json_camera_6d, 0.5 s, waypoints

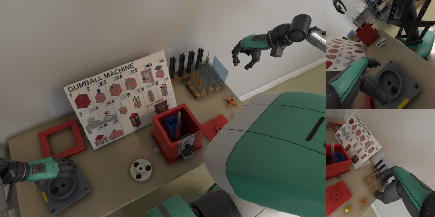R 289 -163 842, -3 56 83, -82 -49 30, 23, tips 15 28 124, 24 66 126, 6 65 125, -10 40 66, -21 39 60. L -376 261 825, 0 56 83, -91 34 -23, 96, tips 15 6 123, 21 -103 124, 4 -107 123, -13 -113 118, -28 -110 98. Base. Camera 925, 1 -56 -83
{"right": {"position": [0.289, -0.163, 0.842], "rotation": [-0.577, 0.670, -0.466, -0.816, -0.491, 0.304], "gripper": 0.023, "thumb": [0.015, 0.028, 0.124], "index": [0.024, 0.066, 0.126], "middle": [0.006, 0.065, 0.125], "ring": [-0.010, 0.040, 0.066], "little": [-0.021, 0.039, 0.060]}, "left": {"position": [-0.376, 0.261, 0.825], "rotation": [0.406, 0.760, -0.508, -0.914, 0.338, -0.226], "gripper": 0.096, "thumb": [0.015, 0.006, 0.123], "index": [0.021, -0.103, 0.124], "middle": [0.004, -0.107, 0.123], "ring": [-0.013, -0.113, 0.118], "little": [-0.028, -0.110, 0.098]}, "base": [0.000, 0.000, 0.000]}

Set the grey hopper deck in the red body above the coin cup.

{"right": {"position": [0.289, -0.163, 0.842], "rotation": [-0.577, 0.670, -0.467, -0.816, -0.491, 0.304], "gripper": 0.023, "thumb": [0.015, 0.028, 0.124], "index": [0.024, 0.066, 0.126], "middle": [0.006, 0.065, 0.125], "ring": [-0.010, 0.040, 0.066], "little": [-0.021, 0.039, 0.060]}, "left": {"position": [-0.381, 0.271, 0.835], "rotation": [0.358, 0.774, -0.523, -0.934, 0.293, -0.206], "gripper": 0.096, "thumb": [0.015, 0.019, 0.119], "index": [0.021, -0.112, 0.120], "middle": [0.004, -0.113, 0.122], "ring": [-0.013, -0.113, 0.118], "little": [-0.028, -0.110, 0.098]}, "base": [0.000, 0.000, 0.000]}
